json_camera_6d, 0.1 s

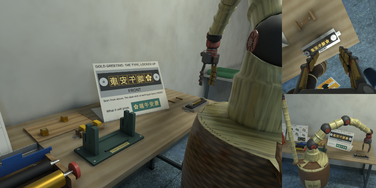R 407 -73 1202, -6 95 30, 93 -5 35, 70. Base. Camera 1229, 6 -95 -30
{"arm": {"position": [0.407, -0.073, 1.202], "rotation": [-0.351, -0.302, 0.886, 0.934, -0.053, 0.353], "gripper": 0.070}, "base": [0.000, 0.000, 0.000]}

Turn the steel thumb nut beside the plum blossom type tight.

{"done": true}
